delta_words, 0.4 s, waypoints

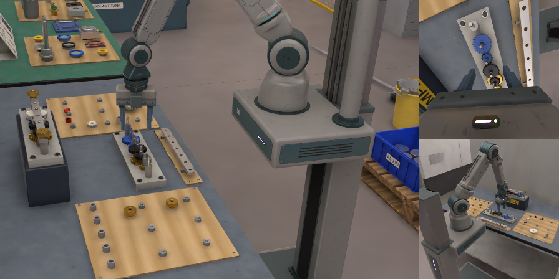R -174 775 1572, -1 100 0, 99 1 11, 64. Base. Camera 870, 2 46 89, 100 -5 0

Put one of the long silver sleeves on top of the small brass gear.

R left 24 up 3 away 104 cw 29 B500500500
